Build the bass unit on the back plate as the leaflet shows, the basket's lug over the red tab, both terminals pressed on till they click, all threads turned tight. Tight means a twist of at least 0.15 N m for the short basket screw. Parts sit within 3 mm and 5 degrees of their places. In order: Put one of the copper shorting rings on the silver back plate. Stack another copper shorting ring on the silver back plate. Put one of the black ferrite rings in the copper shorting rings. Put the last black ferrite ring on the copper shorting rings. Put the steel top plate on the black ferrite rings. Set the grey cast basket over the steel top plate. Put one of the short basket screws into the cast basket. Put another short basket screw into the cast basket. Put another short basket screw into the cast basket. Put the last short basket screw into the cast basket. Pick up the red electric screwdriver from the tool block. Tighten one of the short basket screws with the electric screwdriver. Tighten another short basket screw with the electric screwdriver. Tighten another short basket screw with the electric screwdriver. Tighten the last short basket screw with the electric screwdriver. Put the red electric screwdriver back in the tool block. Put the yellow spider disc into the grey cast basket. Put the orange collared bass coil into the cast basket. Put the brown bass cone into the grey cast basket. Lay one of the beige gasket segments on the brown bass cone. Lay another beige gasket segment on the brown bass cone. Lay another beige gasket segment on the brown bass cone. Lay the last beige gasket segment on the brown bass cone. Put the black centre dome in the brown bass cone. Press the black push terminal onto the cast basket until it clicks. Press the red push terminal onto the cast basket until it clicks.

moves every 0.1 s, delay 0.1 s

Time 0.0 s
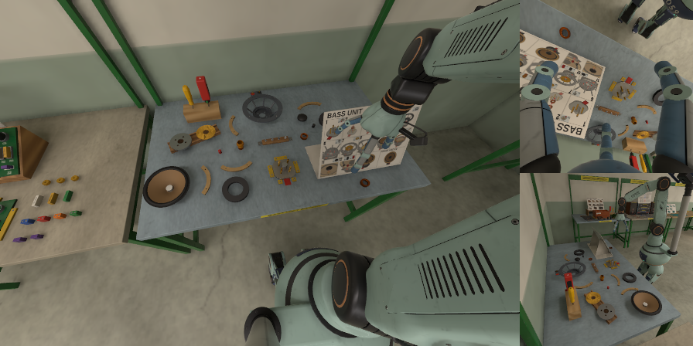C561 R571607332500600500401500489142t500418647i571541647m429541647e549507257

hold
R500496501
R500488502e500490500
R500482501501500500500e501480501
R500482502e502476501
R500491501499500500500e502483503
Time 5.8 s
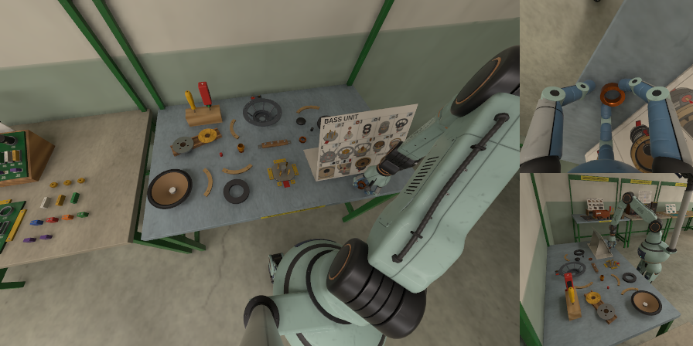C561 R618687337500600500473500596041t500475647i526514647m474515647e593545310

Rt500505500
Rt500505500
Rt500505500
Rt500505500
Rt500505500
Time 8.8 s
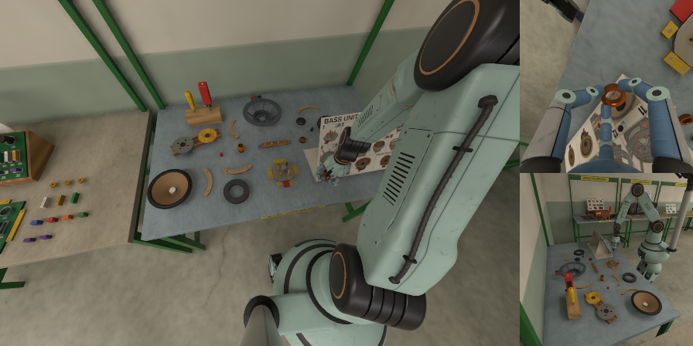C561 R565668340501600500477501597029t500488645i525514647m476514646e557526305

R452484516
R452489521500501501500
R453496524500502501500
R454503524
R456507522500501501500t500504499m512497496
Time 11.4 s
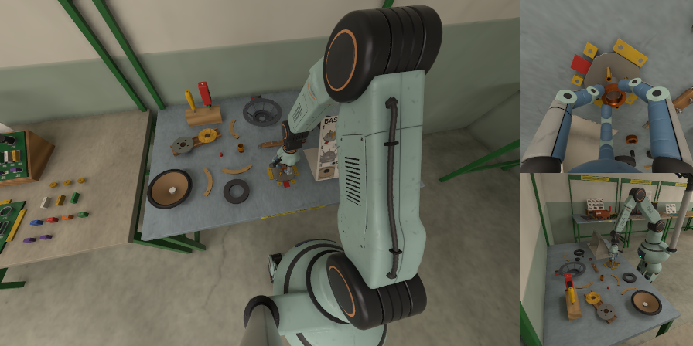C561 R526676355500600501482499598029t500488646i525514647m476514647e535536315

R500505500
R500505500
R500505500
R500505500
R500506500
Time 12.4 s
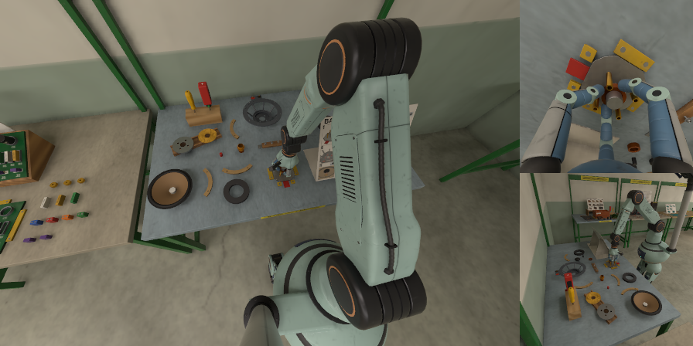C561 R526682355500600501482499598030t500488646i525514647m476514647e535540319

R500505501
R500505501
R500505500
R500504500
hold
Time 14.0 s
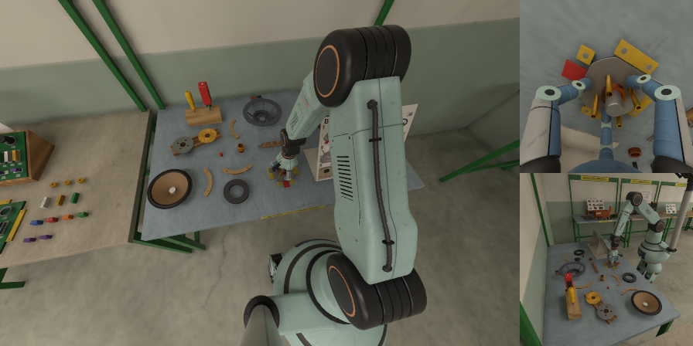C561 R526685355500600501482499598060t500466647i535520647m465520647e534543320

hold
Rm502499500
hold
hold
R500489500
R500477500
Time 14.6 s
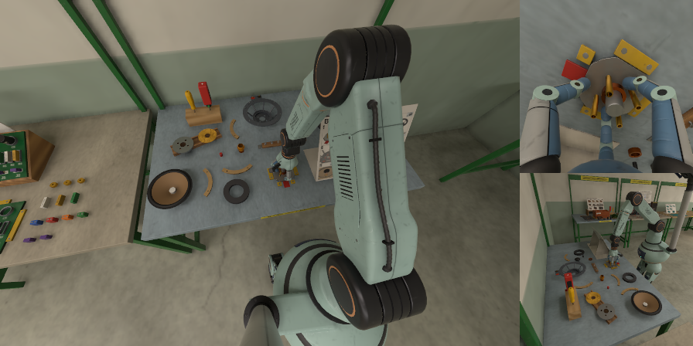C561 R526684355500600501482499598054t500465646i531517647m470517647e534543320

R500472500
R501475501500500499500t500497501i502501500m498502500
R505482510
R510489520t500498500
R515491533500501500500
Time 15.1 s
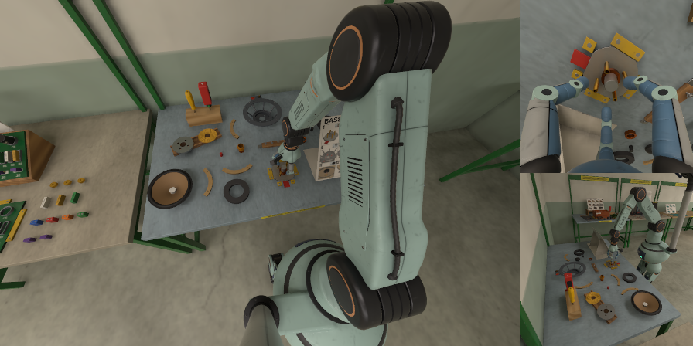C561 R528671359501600501482499598058t500463647i532518647m468519647e537535314

R517489544500502500500
R516490550499502500500
R513492552500502500500
R510496554500502500500
R508500553500503500500
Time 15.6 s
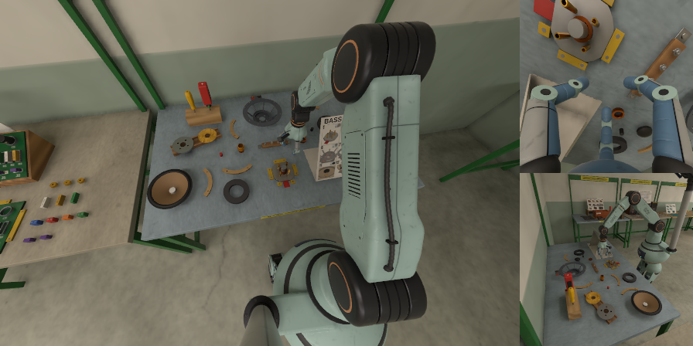C561 R536667386500600500485500599059t500463646i533518647m468519647e542545323

R510507546
R516513537501502500500
R527518526
R536520518501501500500
R536517511501502500500
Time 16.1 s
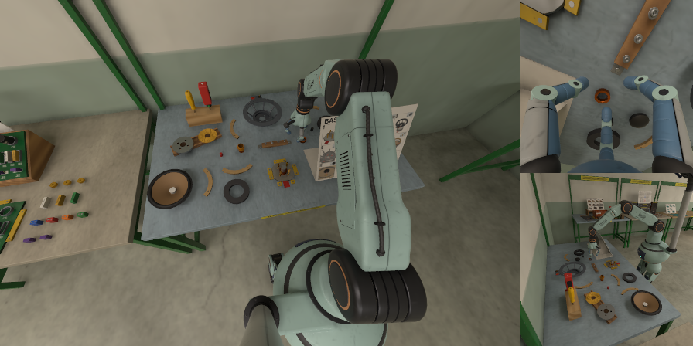C561 R548674404500600499489501599059t500463646i533518647m468519647e548562333

R529513505
R518512502
R507513501
R501509500
hold
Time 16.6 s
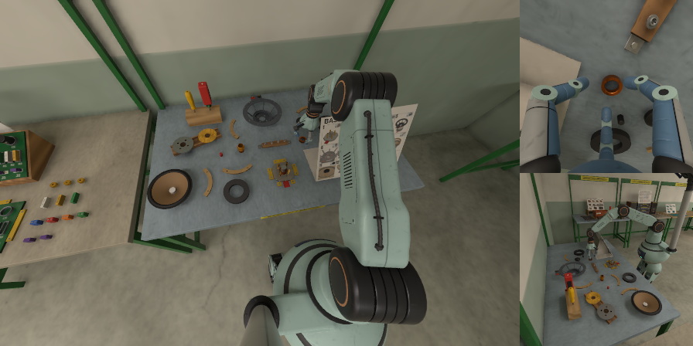C561 R556681406500600500490500599059t500463646i533518647m468519647e553567335

hold
R500507499
R499515498
R499515499
R500511500
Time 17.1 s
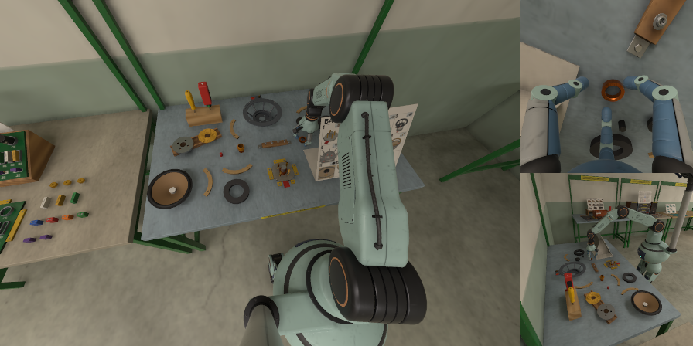C561 R556685405500600500490500599059t500463646i533518647m468519647e553570336

R500505500
hold
hold
Rt500505500i495497500m505497500
hold
Rt500505500i495497500
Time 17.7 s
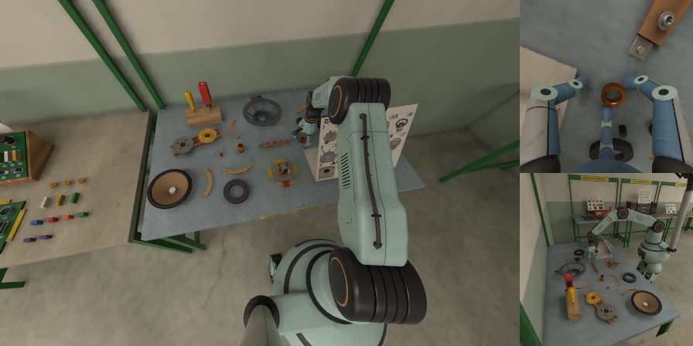C561 R556687405500600500490500599054t500465647i531517647m470518647e553571336

Rt500505500i495497500m505497500
Rt500505500i495497500m505497500
Rt500505500i495497500
Rt500505500i499500499m500500499
R500501500t500505500m500500499
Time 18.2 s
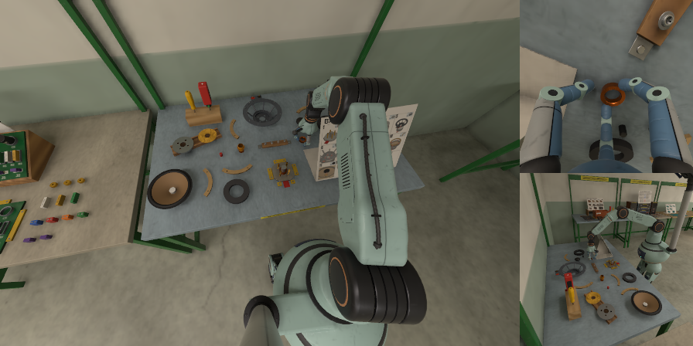C561 R556687405500600500490500599041t500473646i526514647m474515647e553571336

Rt500505500
Rt500505500
Rt500505500
Rt500505500i500501500
Rt500505500
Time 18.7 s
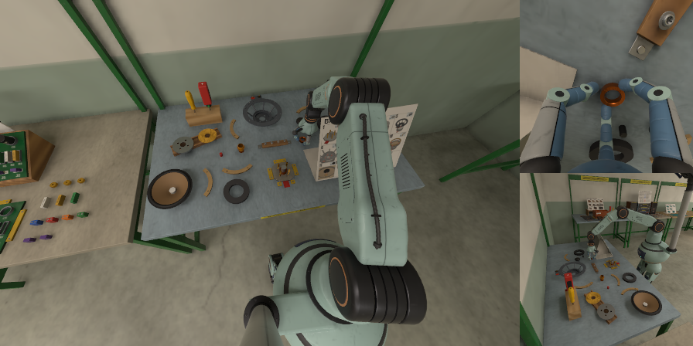C561 R556687405500600500490500599038t500480646i526514646m474515646e553571337

Rt500505500
Rt500505500
Rt500505500
Rt500501499i498499499m502499499
Rt500503498i493496498m506497498
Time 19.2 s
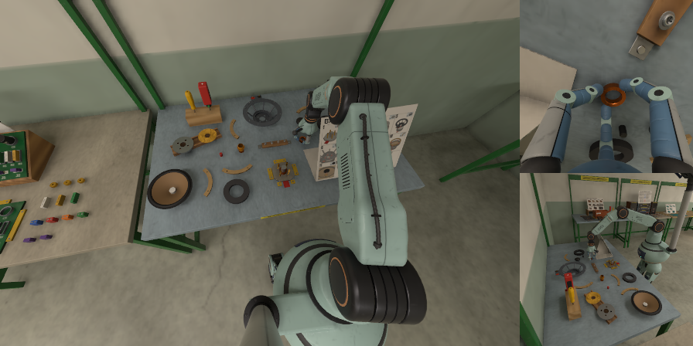C561 R556687405500600500490500599033t500487647i526515647m474515646e553571337

Ri492495498m507496498
Rt500503498i493496498
Rt500503498i494498498
hold
hold
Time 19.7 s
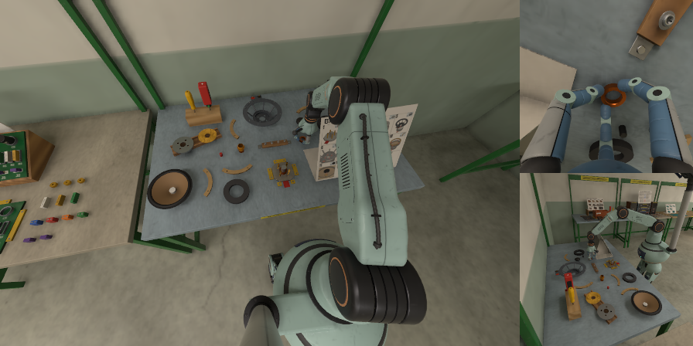C561 R556687405500600500490500599030t500488645i525513646m475513646e553571337

R499495499t500503499
R496490497
R488486492
R480485486500499500500i493497498m507498498
R474481479500498500500
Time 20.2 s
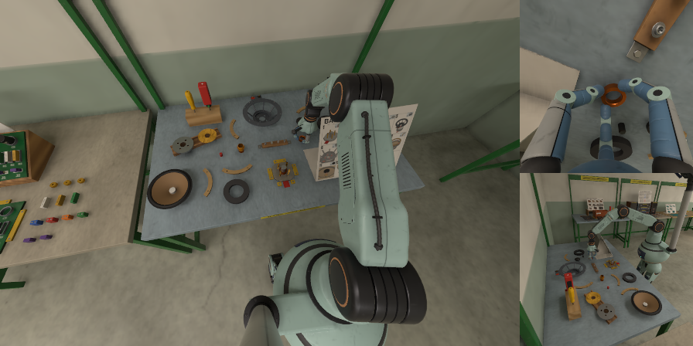C561 R552682403500600500490500599030t500488645i525514646m475513646e550564334

R471478473
R471476468500498500500t500504498i492496497m508497497
R475476465t500505498i491496497m509496497
R479477462499498500500
R482479459499497500500i490496497
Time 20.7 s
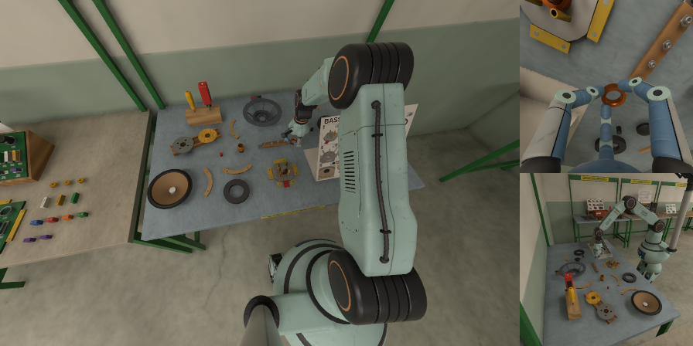C561 R538670386501600501486499599029t500488645i525513646m476513646e542544323

R486481456t500504498
R489485455499498501500
R491492457499498501500
R491500462499498500500
R489507472
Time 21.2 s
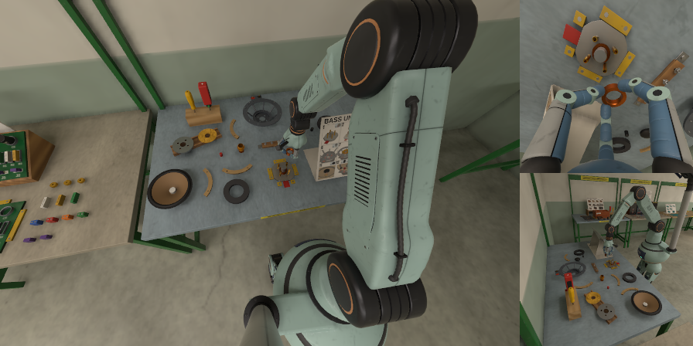C561 R531663363500600501482499598029t500489645i525514646m476513646e539530310

R487512482499499500500
R491514491
R496513498
R499508500
hold
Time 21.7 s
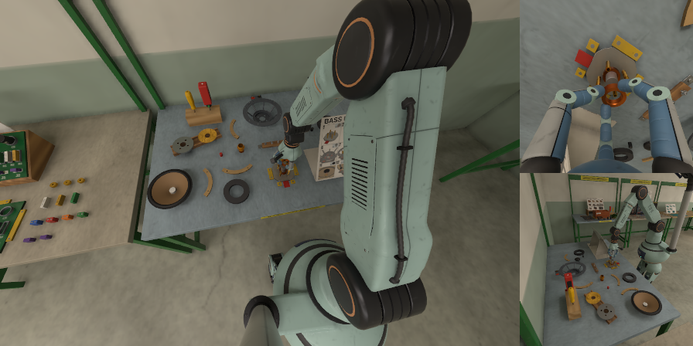C561 R527669356500600500481500598029t500489645i525514646m476513646e536533312

hold
hold
R500502499
R499504499
R499505498501500500500
R499505498
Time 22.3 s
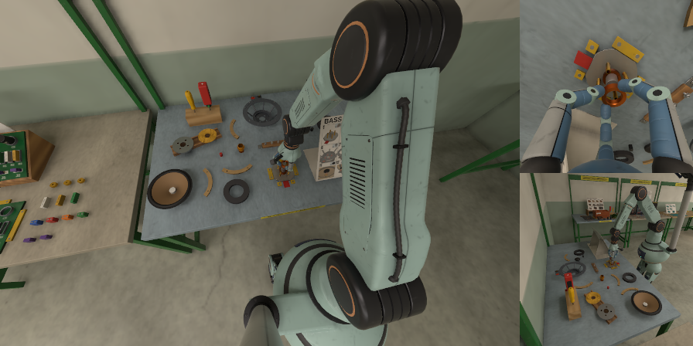C561 R526671355500600500481500598029t500489645i525514646m476513646e536533312

R499505498t500503499m510497497
R499506498
R499506499
R500505500
R500505500
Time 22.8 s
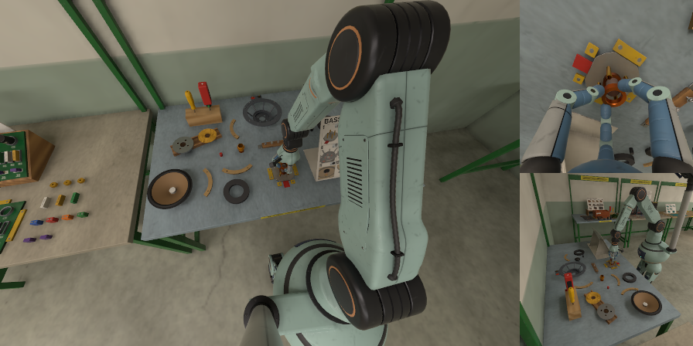C561 R526674355500600501481499598029t500488646i525513646m476513646e535535314

R500505500i489497496
R500505500
R500506500
R500506500
R500505500
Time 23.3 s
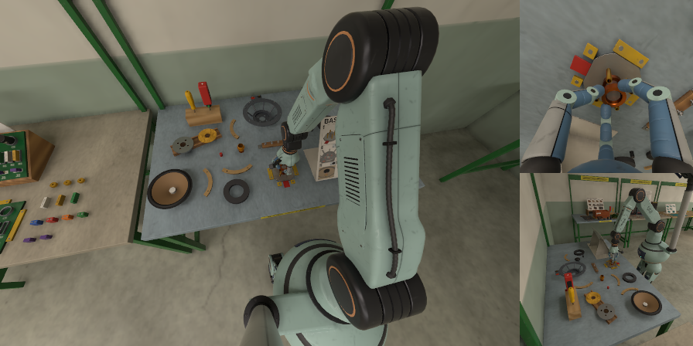C561 R526677355500600501481499598029t500488646i525514646m476513646e535537316

R500505500
R500506500
R500506500
R500505500
R500505500
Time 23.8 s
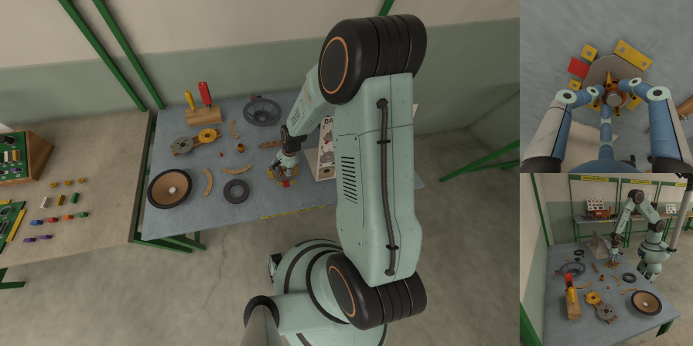C561 R526680355500600501481499598029t500488646i525514646m476513646e535539317

R500505500m510498497
hold
hold
Rm510497497
hold
Rt500502499i492497498m507498498
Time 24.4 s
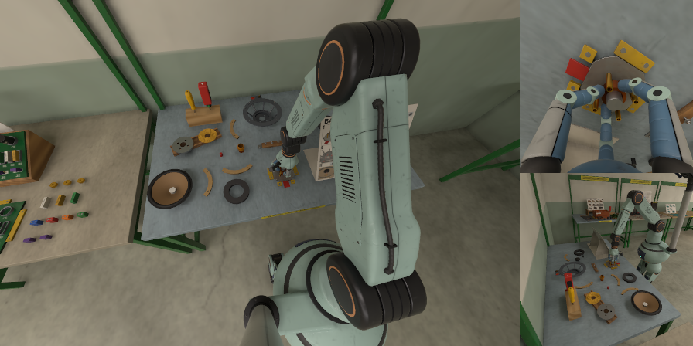C561 R526682355500600501481499598029t500488646i525514646m476513646e534540318

Rt500501499i497499499m503499499
Rt500499500i501501500m499501500
Rt500497500i503502500m497502500
Rt500495500i504502500m496503500
Rt500479501i511507500m488507500
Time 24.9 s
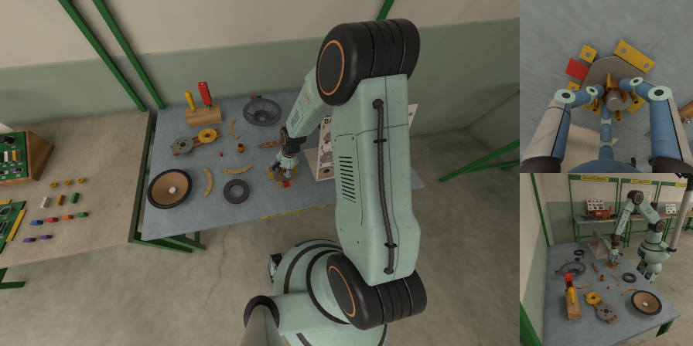C561 R526682355500600501481499598035t500485646i528515646m473515646e534540318

Rt500480501i508505500m491505500
Ri503502500m497502500
Ri496498500m504498500
Rt500498500
hold
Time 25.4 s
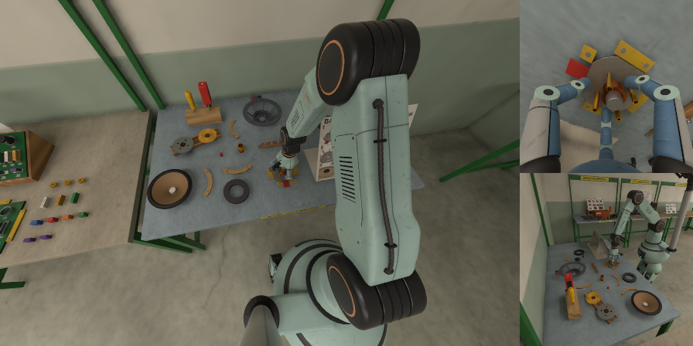C561 R526682355500600501481499598055t500466647i532518646m468518646e534540318

hold
hold
R500490500
R500480500t500494500i505503500m495503500
R499475499t500482500i516509500m484509500
R496476498t500471500i525515500m475515500
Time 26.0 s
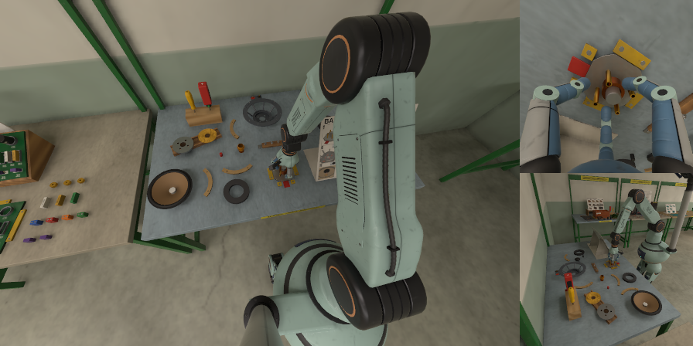C561 R526676355500600501481499598059t500462647i532518646m468518646e535535314

R486480494500499500500t500465500i531518500m469518500
R475485490t500476500m477514500
R469490488500499500500t500487499
R467494487499499500500t500495499i505503499
R466497487499499500500
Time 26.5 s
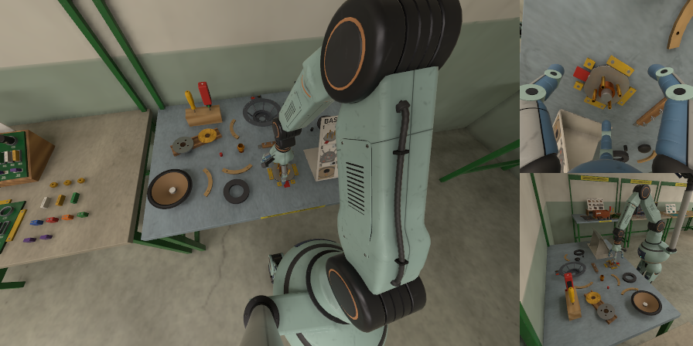C561 R515667350500600502479499598134t500425647i565537647m435538647e529530307

R465499486500498500500t500499500
R465500486
R465501486499498501500
R466503486
R466504486
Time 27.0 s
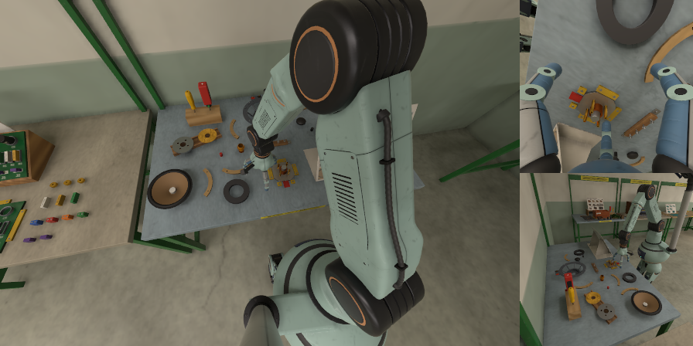C561 R496667342501600501476499597137t500423647i566538646m434538647e519531303

R466505486500498500500
R466506486
R467508487500499501500
R468511488500499501500
R473515489
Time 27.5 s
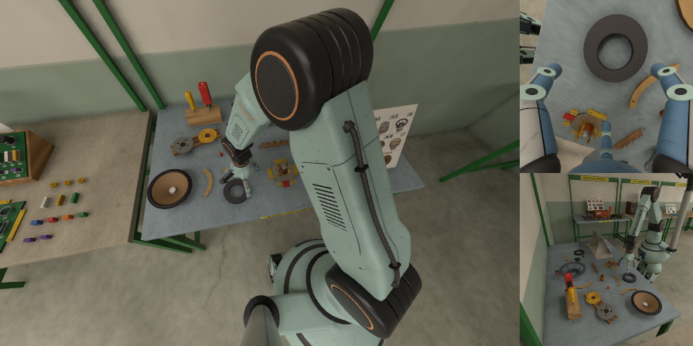C561 R477671335501600501474499597137t500423647i566538646m434538647e507535301

R478518491499499501500
R488518495
R496517499
R500510500
hold
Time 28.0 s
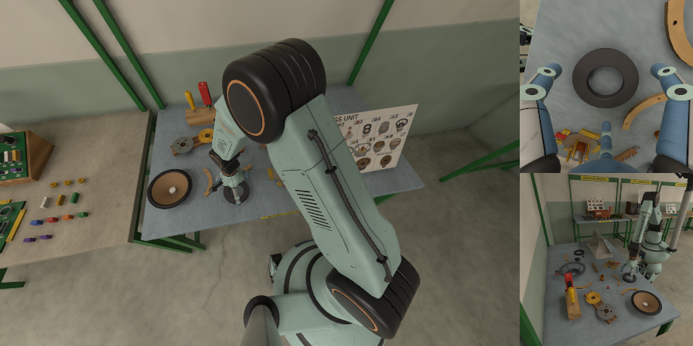C561 R469679331500600500473500596137t500423647i566538646m434538647e501541303

hold
R501509499
R501517498
R501517499
R500512500
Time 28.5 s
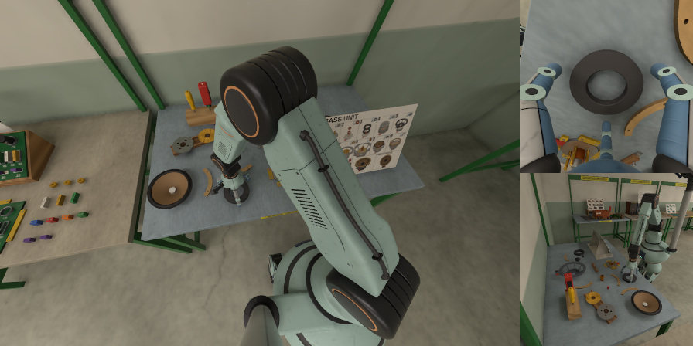C561 R470684331500600500473500596137t500423647i566538646m434538647e499545305

hold
R500501500
Rt500506500i495497500m504498500
hold
Rm503498500
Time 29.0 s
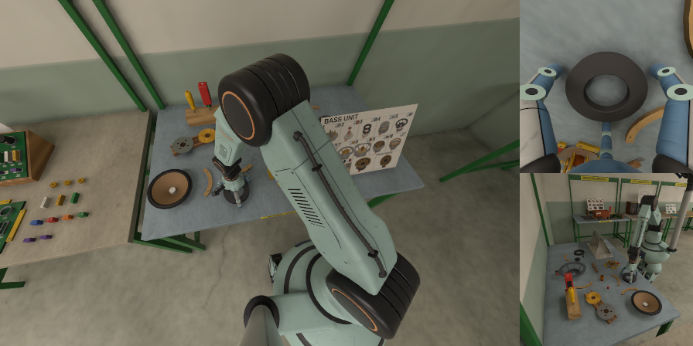C561 R470687331500600500473500596129t500428647i562536647m437537647e499546306

Rt500502500i496498500m503498500
Ri496498500m503498500
Rt500502500i496498500
Rt500503500i496497500m503498500
Rt500503500i495497500m503498500
Rt500503500i499500500m503498500
Rt500503500i500500501m503498500
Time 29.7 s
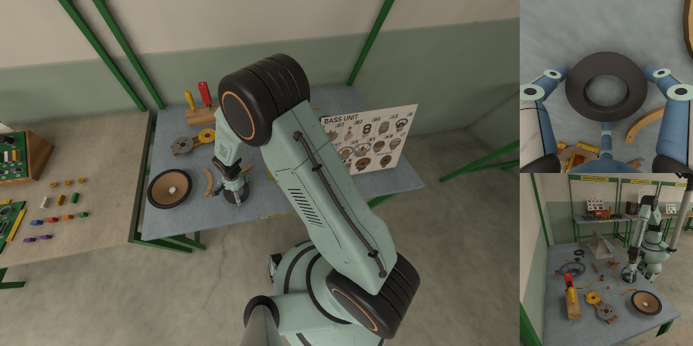C561 R470687331500600500473500596117t500433647i557533646m443533647e499546306

Rt500503500m499500500
Rt500508501i485491501m512493501
Rt500519500i470482498m527485499
Rt500529499i459476493m539478495
Ri461477494
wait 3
R501493500
R503486501
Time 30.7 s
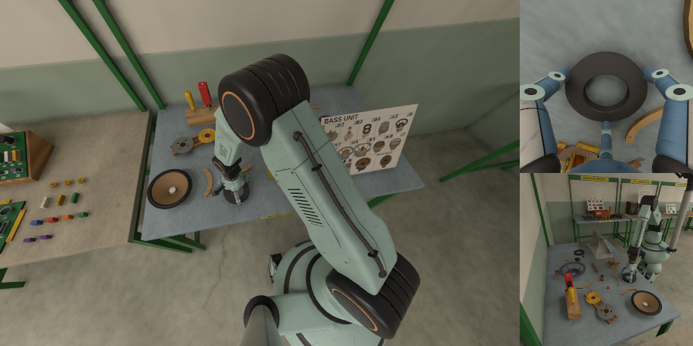C561 R470687331500600500473500596112t500436647i555532647m445532647e499546305

R509477505
R518469509
R529469514
R537473518
R541478519
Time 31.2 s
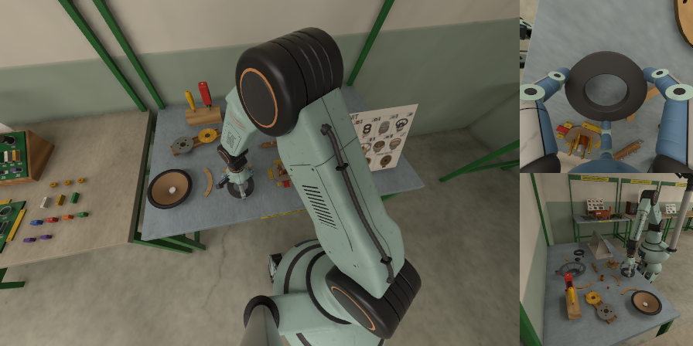C561 R480674336500600500473500596112t500436647i555532647m445531647e511535304

R542481520
R543483521
R544486521
R545489521
R544491521
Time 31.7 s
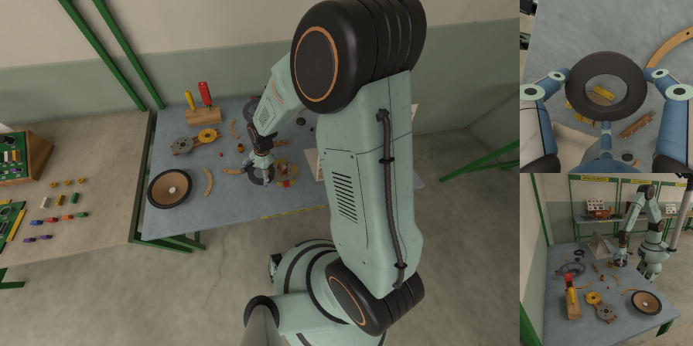C561 R501666346499600500473500596112t500436647i555532647m445531647e524530305

R543495521m537481495
R540499519
R531504515
R521509510
R510512505
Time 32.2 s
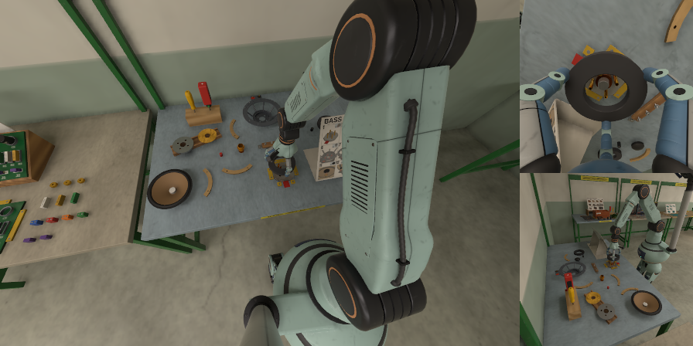C561 R523665357499600500473500596112t500436647i555532647m445532647e536532310

R502512502
R500508500
hold
hold
hold
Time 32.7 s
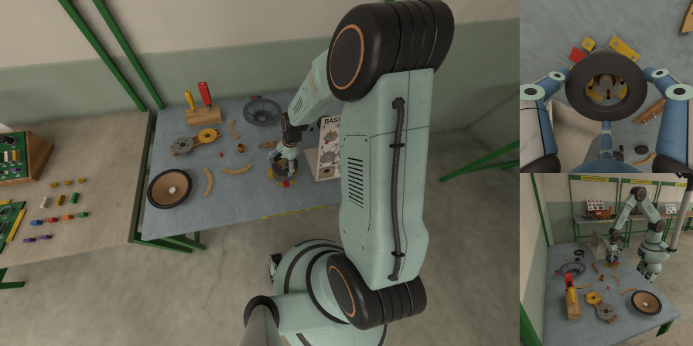C561 R525670358500600500473500596112t500436647i555532647m445532647e536534313

R500499500
R500502500
R500504500
R500504500500500499500
R500503500
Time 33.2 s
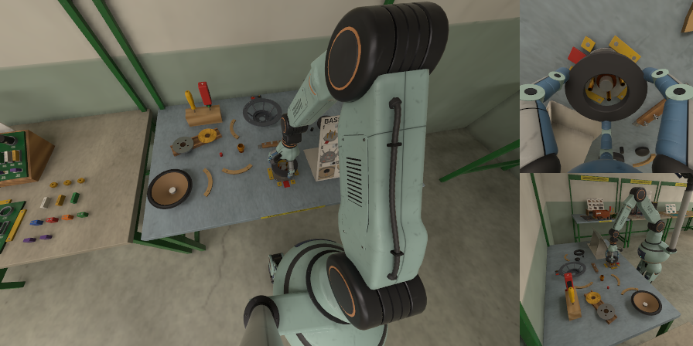C561 R525672358501600500473500596112t500436647i555532647m445532647e535535314

R500504500
R500504500
R500504499
R500504499
R500504500
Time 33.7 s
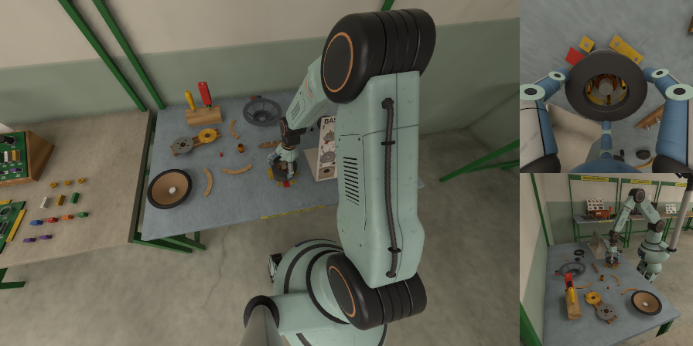C561 R525675358501600500473500596112t500436647i555532647m445532647e535537316

R500503500
R500503500
R500504499
R500504499
R500504500
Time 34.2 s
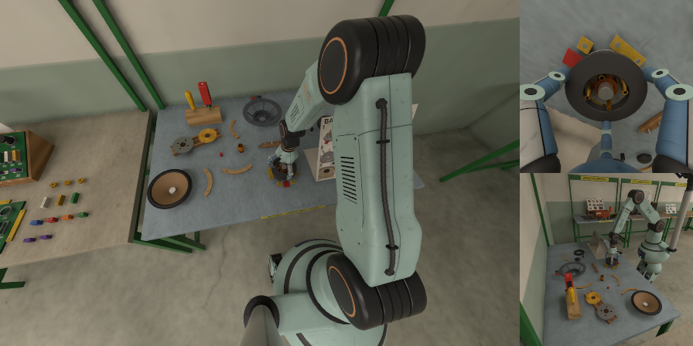C561 R525678358501600500473500596112t500436647i555532647m445532647e535539317

R500504500
R501504500
R501504500
R500504500
R500503500
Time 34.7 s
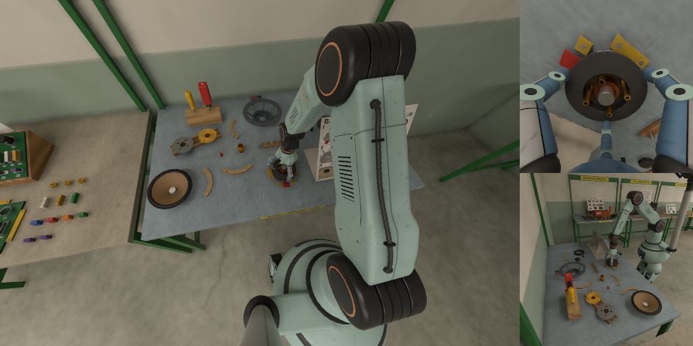C561 R525682358501600500473500596112t500436647i555532647m445532647e534542319

R500503500
R500504500
R500504499
R500504499
R500502500
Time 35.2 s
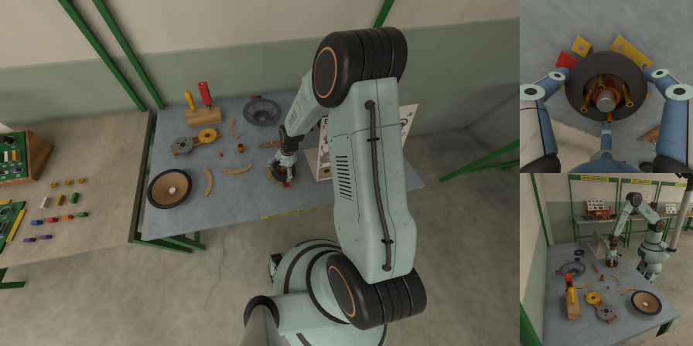C561 R525684358501600500473500596112t500436647i555532647m445532647e534543321

R500498500
hold
Ri461479494m538481495
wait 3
Rt501527499i463479495m536482496
R500500500t500513501i482490501m518491501
Rt500499500i500500501m499500500
Rt500498500i502501500m498501500
Rt500496500i503502500m497502500
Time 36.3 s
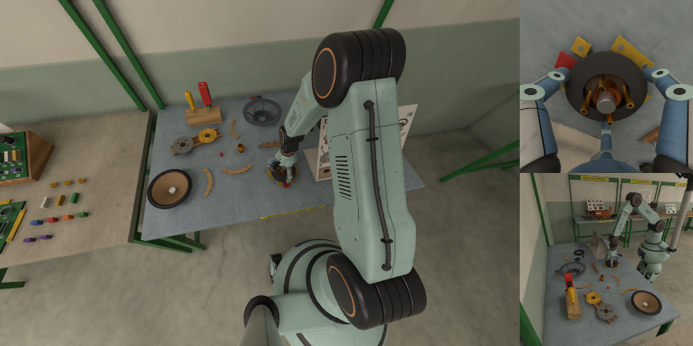C561 R525685358501600500473500596115t500434647i557533647m444532647e534544321

Rt500491500i509505500m491505500
Rt500490500i509505500m491506500
Rt500494500i505503500m495503500
Rt500499500
Rm501499500
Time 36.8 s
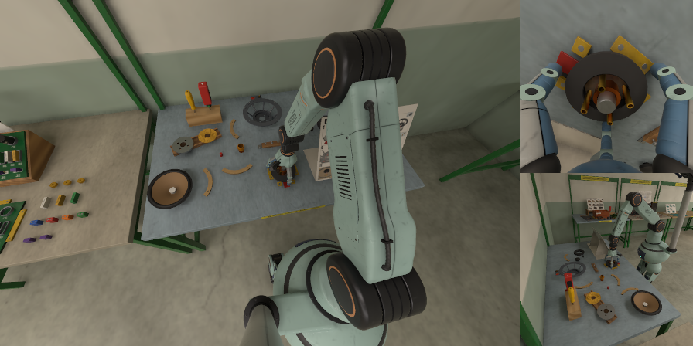C561 R525685358501600500473500596135t500424647i566538647m435538647e534544321

hold
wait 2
R500489500t500499500i501501500m498501500
R500476501
R500464500
R500460500
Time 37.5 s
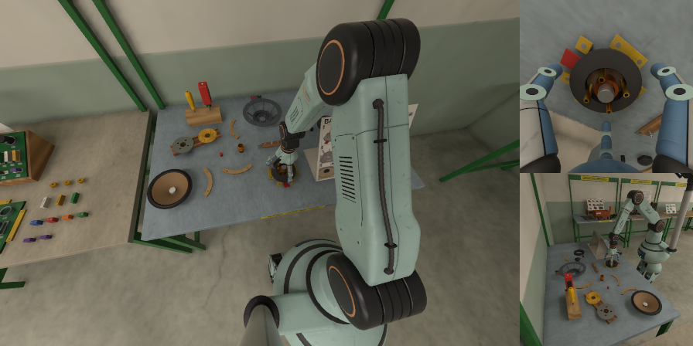C561 R525675358501600500473500596137t500424647i567538647m434538647e535537316

R500466500
R500476500
R500488500
R500497500
hold
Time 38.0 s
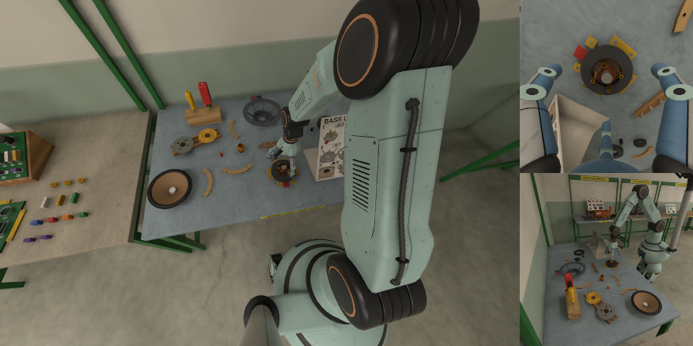C561 R525664358501600500473500596138t500423647i567538647m433538647e536530309

hold
B501500500
B509499504
B523497510
B538496515
R500502505 B548495518
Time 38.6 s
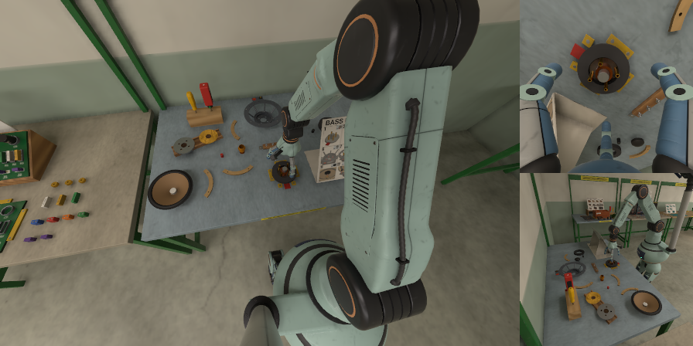C561 R525664359501600501473500596138t500423647i567538647m433538647e536530313

B552495520
B547495519
B535496514
B519498507
hold
